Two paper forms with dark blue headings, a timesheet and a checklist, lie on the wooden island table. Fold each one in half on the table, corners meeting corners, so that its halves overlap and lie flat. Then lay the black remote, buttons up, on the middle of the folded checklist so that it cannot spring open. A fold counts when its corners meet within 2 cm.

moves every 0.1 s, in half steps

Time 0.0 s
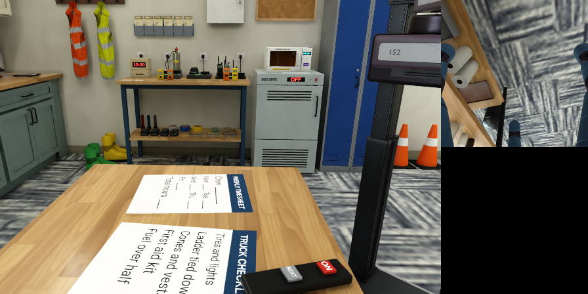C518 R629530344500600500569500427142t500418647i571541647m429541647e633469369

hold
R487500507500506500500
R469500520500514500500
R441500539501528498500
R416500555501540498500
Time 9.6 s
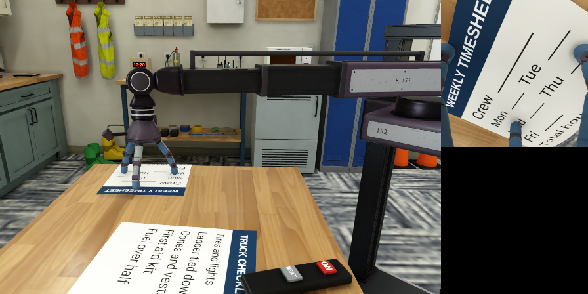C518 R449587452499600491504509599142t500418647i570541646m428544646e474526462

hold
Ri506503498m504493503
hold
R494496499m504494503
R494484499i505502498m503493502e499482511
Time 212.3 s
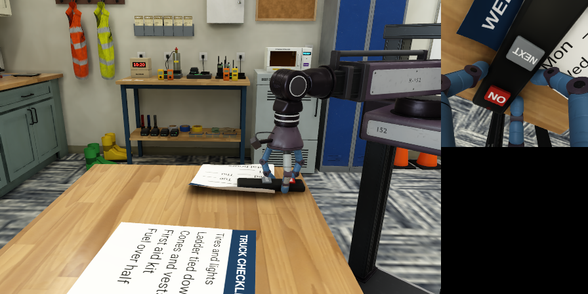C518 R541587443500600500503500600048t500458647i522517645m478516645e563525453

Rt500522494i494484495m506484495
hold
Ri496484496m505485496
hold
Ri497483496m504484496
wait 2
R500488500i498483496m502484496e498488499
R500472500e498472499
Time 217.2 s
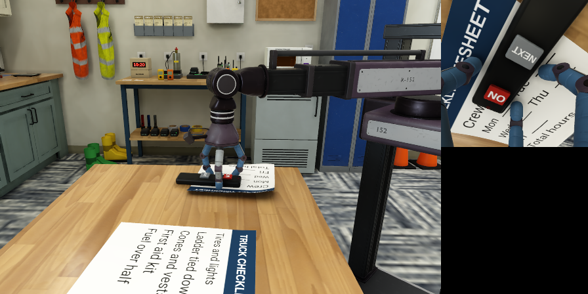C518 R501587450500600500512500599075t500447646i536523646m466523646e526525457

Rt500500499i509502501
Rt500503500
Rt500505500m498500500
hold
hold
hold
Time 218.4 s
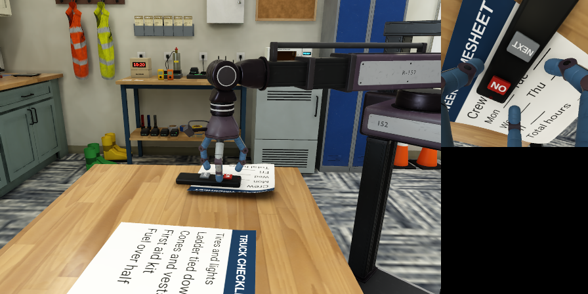C518 R501581450500600500512500599080t500452646i541524646m459524646e526520457

R500468500e498468499
hold
hold
hold
R504500514493500501500t500497500i503502500m496502500
R509500530486500501500t500491500i508505500m492505500
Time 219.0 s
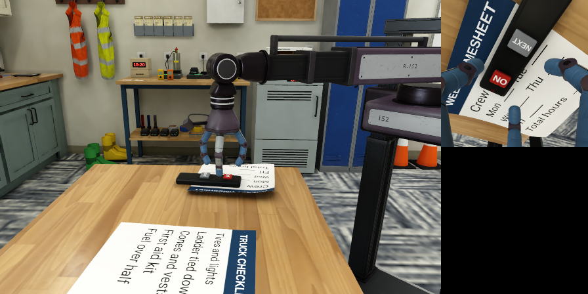C518 R501578450500600499512501599081t500451646i542524646m459524646e526516457

R515496553474500502500t500486500i512507500m487507500
R519492567465500502500t500483500i515509500m485509500
R521486577460500504500t500484500i516509500m484509500
R522480577459500505500t500484500i516509500m484509500
R522476577459500505500t500488501i513507500m487508500
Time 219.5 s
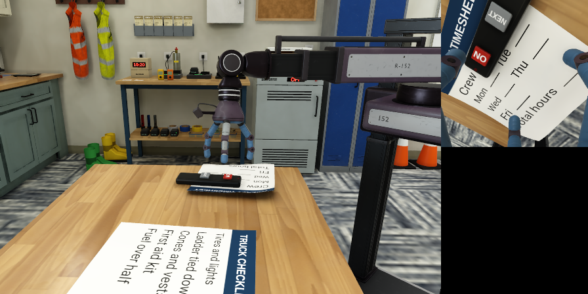C518 R506576464497597474512526596129t500428647i563536647m437536647e532516482

R521470577459500505500
R520466578458500503500t500494500i503502500m497502500
R522460577458500503500t500496499
R522456577460500504500t500498499
R522452577459500505500
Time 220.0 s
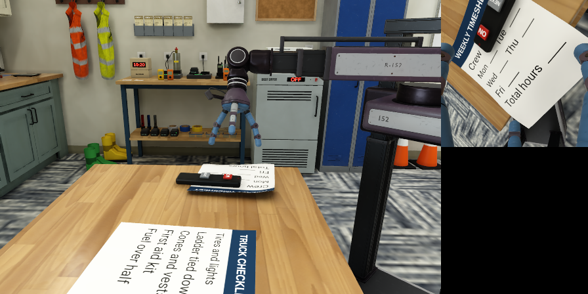C518 R511567480494583445510556582142t500417647i571541647m429541647e539516510

R521446577459500505500
R522444575460500504500
R518450564465500502500
R513460548474498502500
R507476526
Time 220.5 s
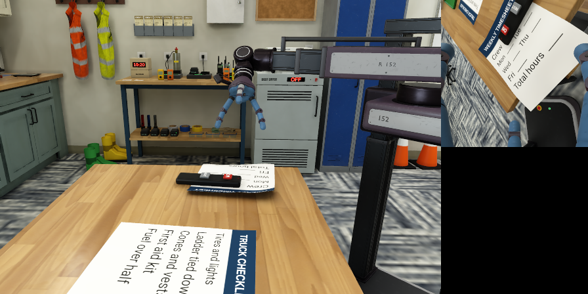C518 R515556495491564424508577564142t500418647i571541647m429541647e544516532

R503490511493500501500
hold
hold
R500500500
Rt500492496
Rt500481489
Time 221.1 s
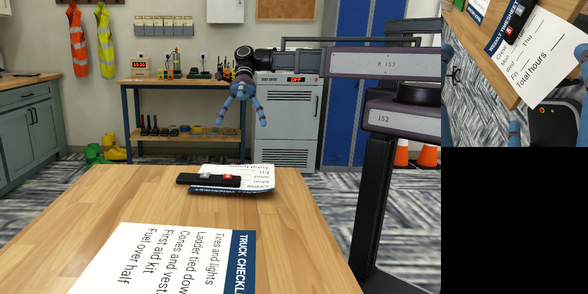C518 R516554496491562422508579561142t500416646i571541647m429541647e544516534

Rt500483490
hold
hold
hold
hold
hold
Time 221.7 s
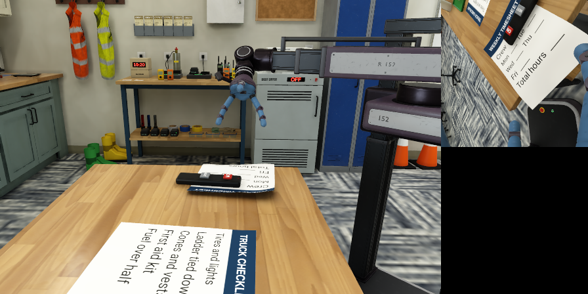C518 R516554496491562422508579561142t500399636i571541647m429541647e544516534

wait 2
R500502500
R500510500e497510501
R500524500e497524501
R500540500e497540501
R500550500e498548499
R500562500e499552497
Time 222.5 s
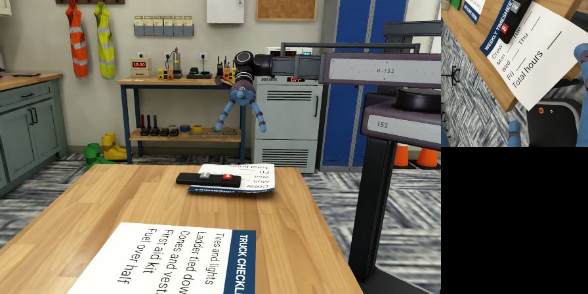C518 R516560496491562422508579561142t500399636i571541647m429541647e544522534

R500568500e498554495
R500568500e498554495
R500562500e498554499
R500562500e498554499
R500562500e498554499
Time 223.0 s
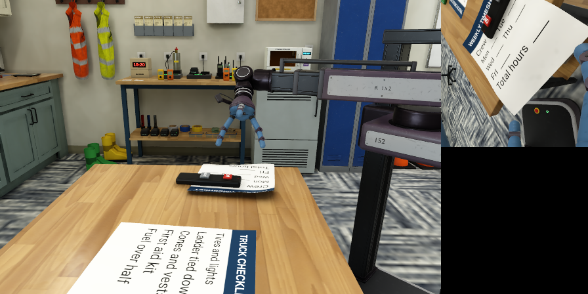C518 R516573496491563423508578563142t500399636i571541647m429541647e544535534

R500560500e498554499
R500562500e498554499
R500560500e498554499
R500560500e498554499
R500560500e498554499
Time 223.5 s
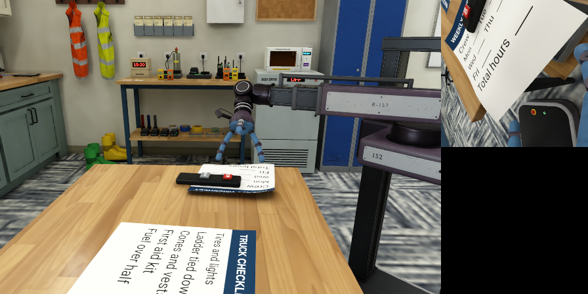C518 R516586496491563423508578563142t500399636i571541647m429541647e544547534

R500560500e498554499
R500560500e498554499
R500560500e498554499
R500554500e499554502
R500542500e498548504
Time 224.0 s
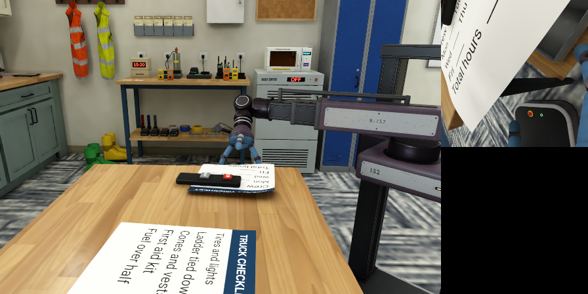C518 R516598496491563423508578562142t500399636i571541647m429541647e544560534

R500528500e498532504
hold
R500502500
hold
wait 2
R497500480
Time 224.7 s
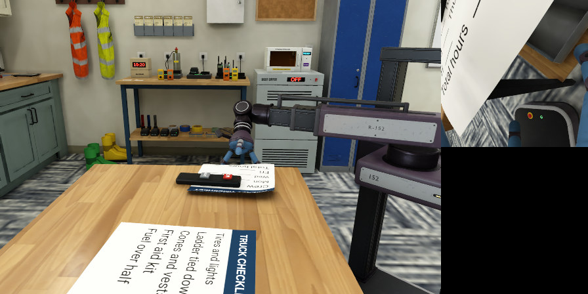C518 R516601496491561422508579561142t500399636i571541647m429541647e544564535

R495500459
R494500443
R494500438
R495500441
R494500443502498501500
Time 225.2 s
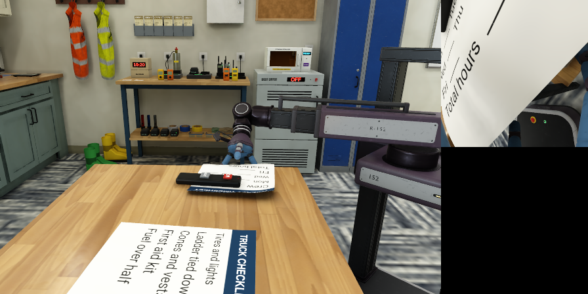C518 R514602485491562422508579561142t500399636i571541647m429541647e544564525

R495500461
hold
hold
hold
hold
R501496498
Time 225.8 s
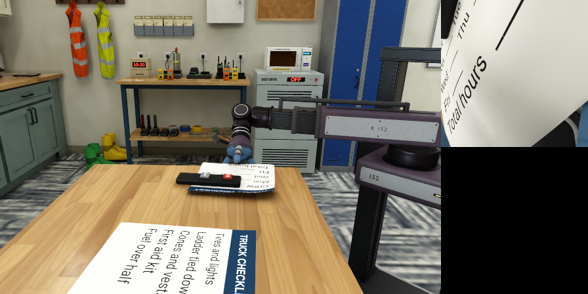C518 R514602480491562422507578562142t500399636i571541647m429541647e543563521

R501484498e502486501
R500468500e502470501
R500450500e501456503
R500436500e502448505
R500432500e502446505
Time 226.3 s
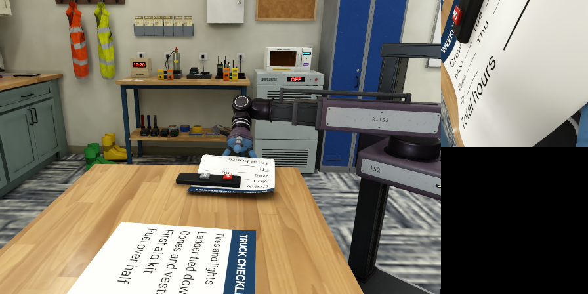C518 R514593480491561421507579561142t500399636i571541647m429541647e543556521

R500434500e501446503
R500438500e501446503
R500438500e502446501
R500438500e502446501
R500438500e502446501
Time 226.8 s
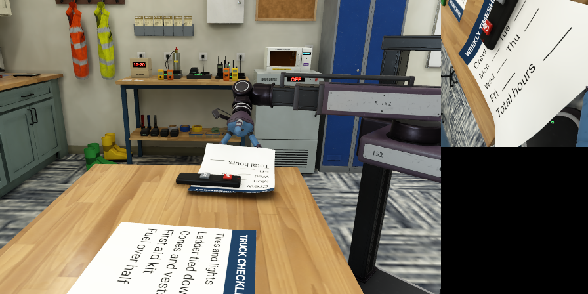C518 R514580480491561421507580560142t500399636i571541647m429541647e543544522

R500442500e501446498
R500454500e500448496
R500470500e500464496
hold
hold
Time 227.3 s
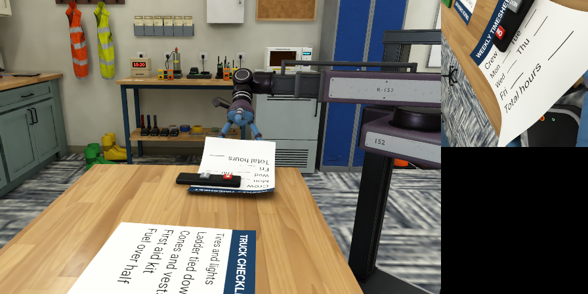C518 R514572480491562422507578562142t500399636i571541647m429541647e543534521

hold
R499496486496502500500
R497490471493502501500
R496486460491502500500
R495484459490500502500
R496482460488500501500
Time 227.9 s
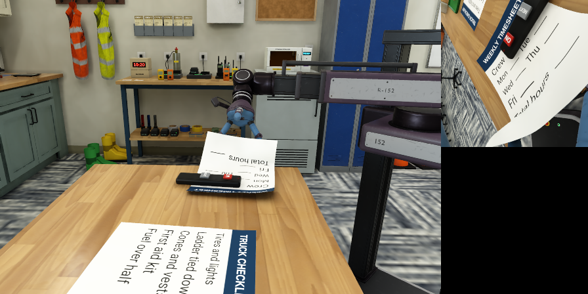C518 R513570474490559420507581558142t500399636i571541647m429541647e543534518

R496482464488500501500
R498488474
hold
hold
hold
R501502503
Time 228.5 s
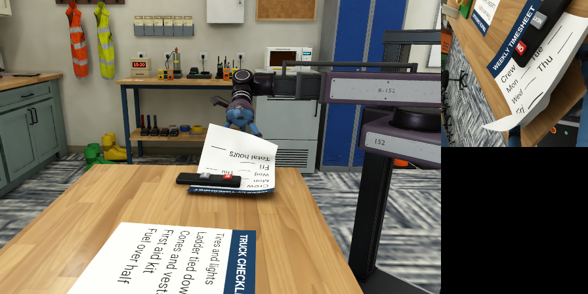C518 R512568469490555417507584554142t500399636i571541647m429541647e543534515

R501510514504500500500
R503520529512500499500
R503528538519500499500
R503534538523500499500
R504540531526500498500
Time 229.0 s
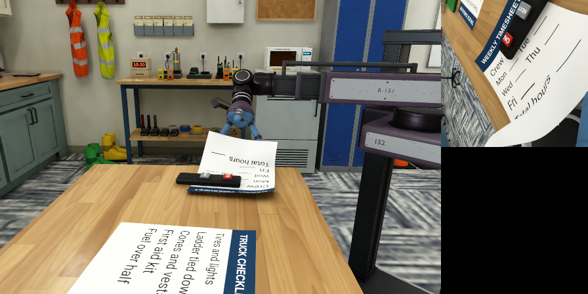C518 R513573475491562422507578562142t500399636i571541647m429541647e543534517

R503542524528500499500
R501532514521500500500
hold
R499506502503500499500
R500502500
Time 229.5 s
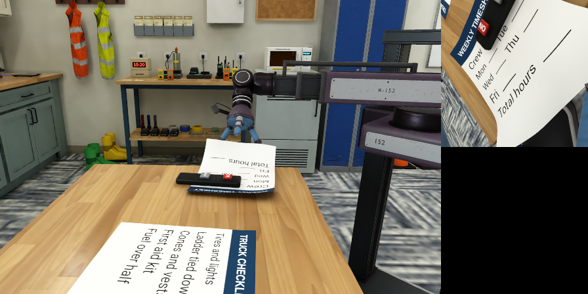C518 R513578478491572431508570571142t500399636i571541647m429541647e543534515

hold
hold
R501510498e500512500
R501524498e502526501
R500538500e500538500
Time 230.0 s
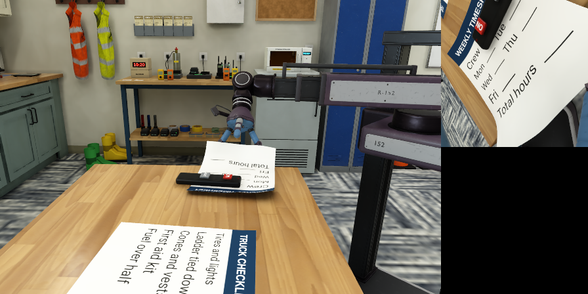C518 R513581478492572431508570571142t500399636i571541647m429541647e543536515

R500536500e500536500
R500524500e500524500
hold
hold
hold
R499492502496502498500
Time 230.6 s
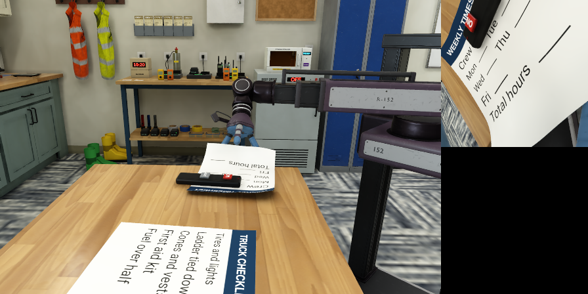C518 R513585478492572431508570571142t500399636i571541647m429541647e543541515

R501486503490504497500
R500476504482506495500
R500468504479508493500
R499466497477506492500
R499468488480504496500
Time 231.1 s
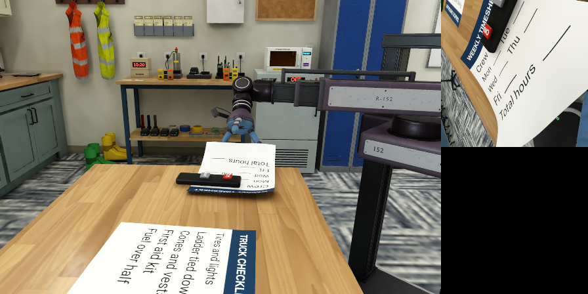C518 R513579478491562422514578561142t500399636i571541647m429541647e543541519

R499474477483502498500
R497476471487502500500
R497478467487500500500
R496478469488500501500
R498480474488500501500
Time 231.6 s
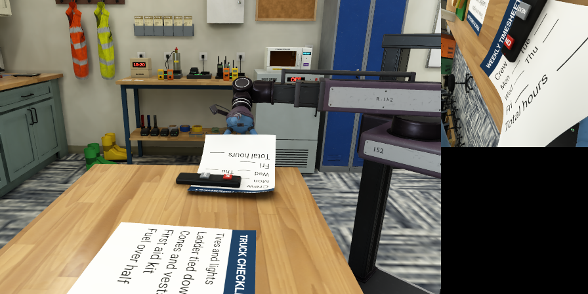C518 R513574472490553416515584552142t500399636i571541647m429541647e543541518

R499484481
R499490488495500502500
hold
hold
hold
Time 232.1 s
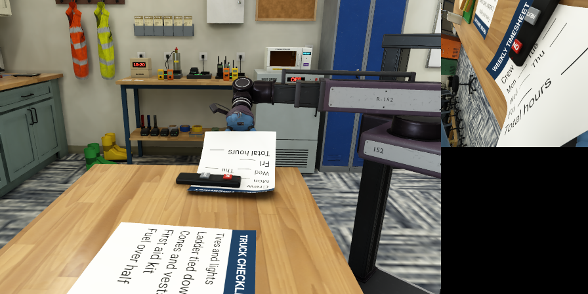C518 R513572470490551414514586549142t500399636i571541647m429541647e543541517

hold
R500496500
R500484500e500484500
R500472500e500470500
R500466500e500466500
R500476500e500474500
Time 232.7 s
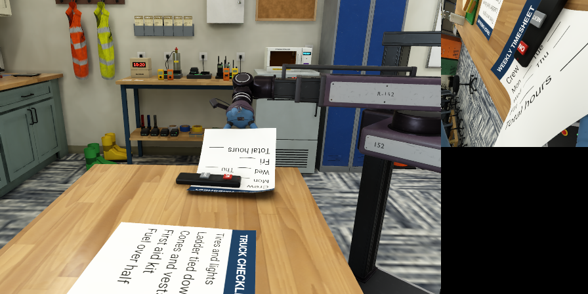C518 R513567470490551414514586549142t500399636i571541647m429541647e543537517

hold
hold
hold
R498500490501498503500
R497500480501496507500
R497502471503494511500
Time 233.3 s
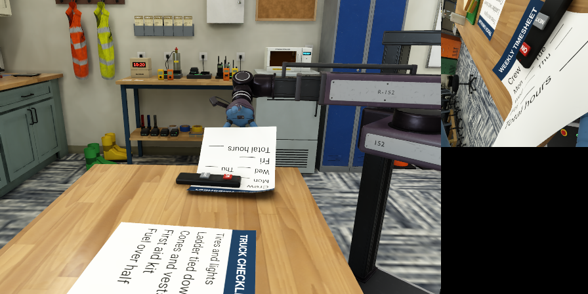C518 R512567468490551414512586549142t500399636i571541647m429541647e543536516

R497502471503494511500
R499502481503496508500
hold
hold
hold
R500498500
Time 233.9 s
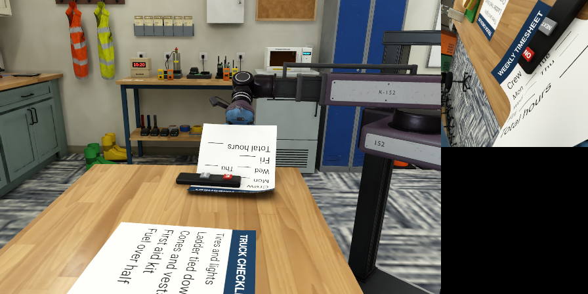C518 R512567465490551415506586551142t500399636i571541647m429541647e543536512

R500488500e498490499
R500476500e498476499
R500464500e498464499
R500466500e498468499
hold
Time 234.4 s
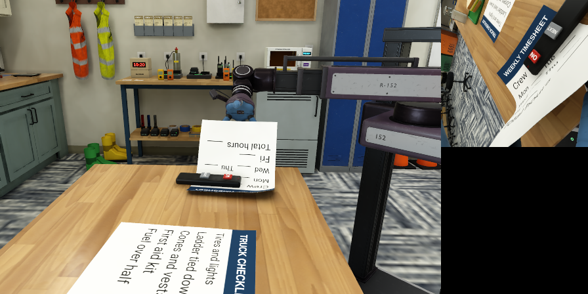C518 R512562465490551415506586551142t500399636i571541647m429541647e543530512

hold
hold
hold
R499500497
R498500490
R497500480
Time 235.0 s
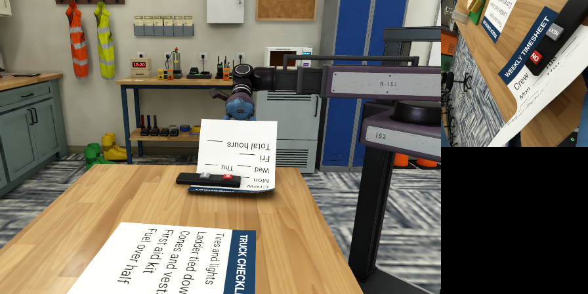C518 R512561464490551415506586551142t500399636i571541647m429541647e543530512

R498500474500498500500
R497502471
R497502471
R497502471
R499500481500500500500
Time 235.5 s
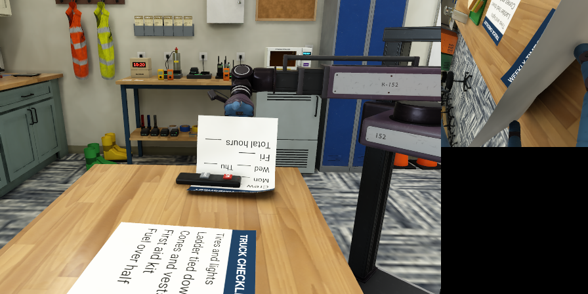C518 R511562458490552415506586551142t500399636i571541647m429541647e542530507

R500500491
hold
hold
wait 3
R499502493503500499500
R498506483504500500500
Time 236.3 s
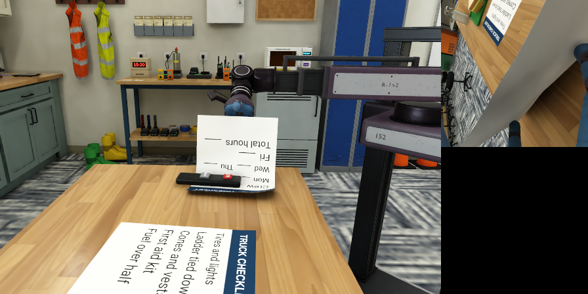C518 R511562457490552415506586551142t500399636i571541647m429541647e542530506

R496510478507500499500
R497512476509500500500
R497514480509500500500
R500514482509500500500
R499512488507500499500
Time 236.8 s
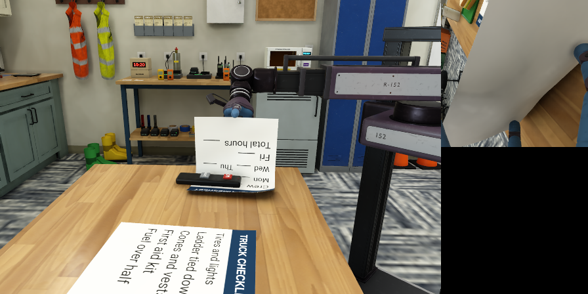C518 R510565452491557418506582556142t500399636i571541647m429541647e541530500

hold
hold
hold
hold
hold
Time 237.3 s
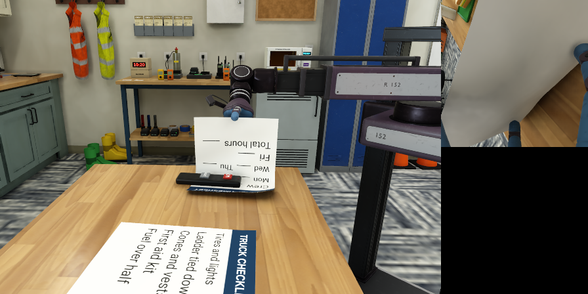C518 R510565451491558419506581558142t500399636i571541647m429541647e541530499

hold
hold
R500496500
R500488500e503488499
R500476500e503478499
R500474500e503474499
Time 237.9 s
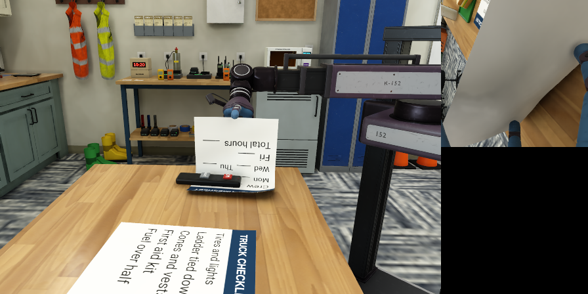C518 R510564451491558419506581558142t500399636i571541647m429541647e541528499

hold
hold
hold
hold
hold
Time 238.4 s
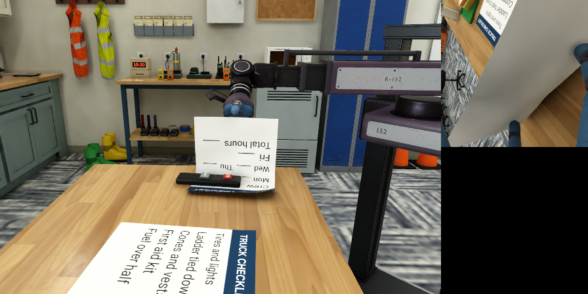C518 R510562452491558419506581558142t500399636i571541647m429541647e541526499

R501488507493502501500
R501478512488502501500
R502480501488502501500
R499490481
R498500465502500501500
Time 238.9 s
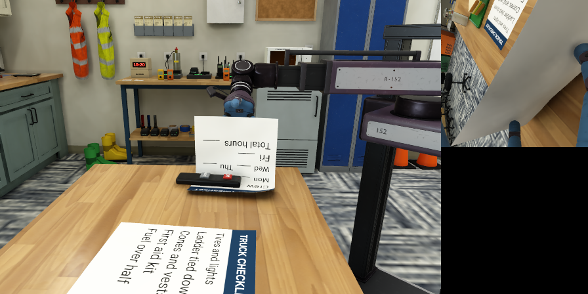C518 R510559451490553416507585553142t500399636i571541647m429541647e542526501

R495506463
R497506476
R498504487
hold
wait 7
R500502491503500499500
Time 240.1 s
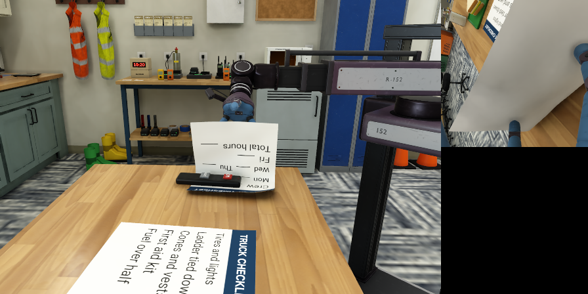C518 R510559447490555417506584554142t500399636i571541647m429541647e541526496

R499504481
R498504474
R498506474505498498500
R497510476505498498500
R496512478507500499500
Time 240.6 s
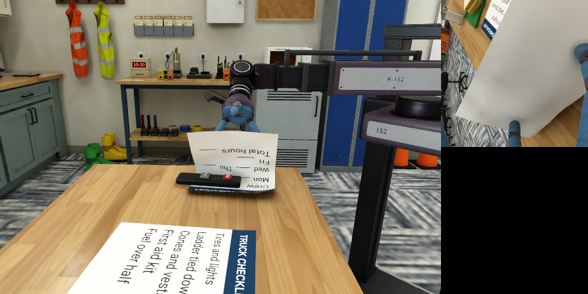C518 R509561442491557418507582557142t500399636i571541647m429541647e540526492

R498516478509500500500
R499516481512500499500
R499512488
hold
hold
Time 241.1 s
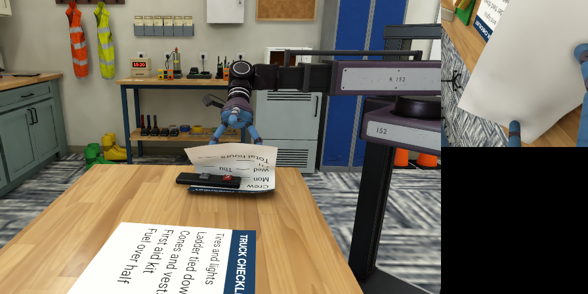C518 R509564439491562422507578562142t500399636i571541647m429541647e539526487

R500500500
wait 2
R500512500507500499500
R501524498514500499500
R499534497522500498500
R499534502523500499500
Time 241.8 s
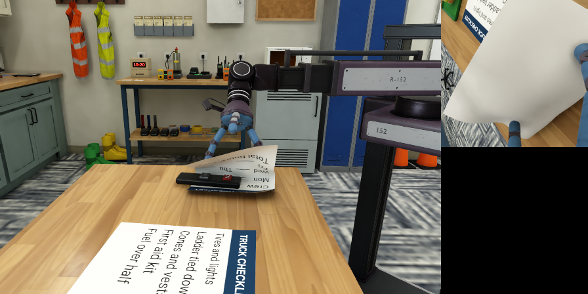C518 R509568439492569428508573568142t500399636i571541647m429541647e539526485

R501534507522500498500
R501530512522500498500
R502520510
hold
hold
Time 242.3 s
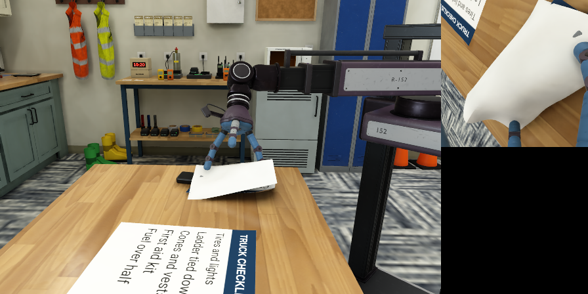C518 R509573440493577436509564576142t500399636i572540647m429541647e539526482

hold
hold
hold
hold
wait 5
R495498502497504489500
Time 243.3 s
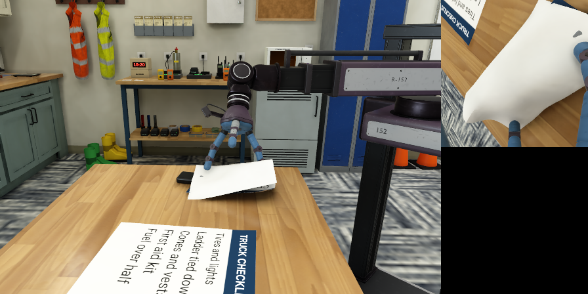C518 R509573440493577436509564576142t500399636i572540647m429541647e539526482

R490492502492508480500
R486488501490510472500
R484486501488512471500
R484486501489510469500
R486486501490510472500
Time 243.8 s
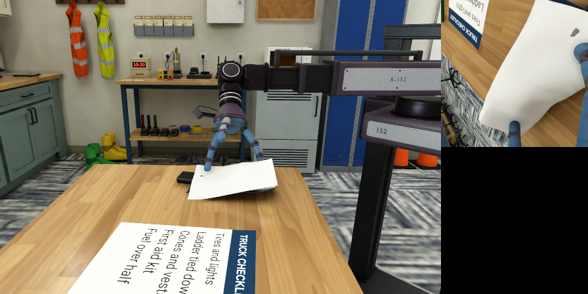C518 R507570441501573431526566570142t500399636i571540647m429541647e531526484

R490490502492506480500
hold
hold
R500498500501500498500
hold
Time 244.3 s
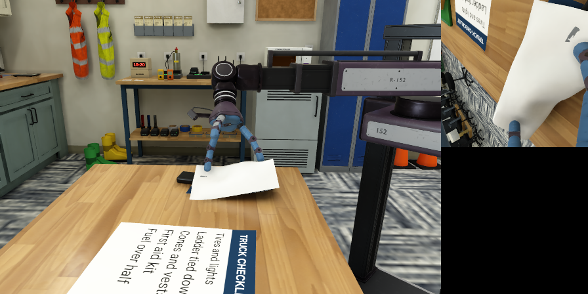C518 R505569441505570429533566568142t500399636i571540647m429541647e527526486

hold
hold
hold
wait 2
R502502496500504504500
R503506495503508508500
